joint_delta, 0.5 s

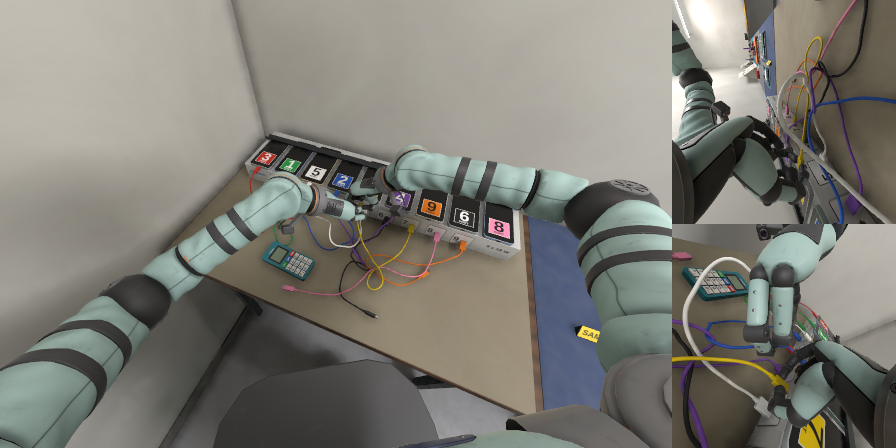R joints 67 58 -68 96 90 -48 4, 548 -146 832, 7 -4 -100, 52 85 1, 3, tips 14 26 90, 18 46 92, 6 37 53. L joints 56 19 -46 88 82 -55 -66, 518 -113 864, 60 -39 -69, 50 86 -5, 18, tips 14 -18 90, 14 -61 92, 5 -37 63. Torso joints 219. Base. Head -9 46. Camera 152 -13 1332, 57 -10 -82, -15 -99 2

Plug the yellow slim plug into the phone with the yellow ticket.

R499496500457545501458497t502506497i499493496m500500500 L508482498469501509483499t500500500i500500500m500500500 B500500500
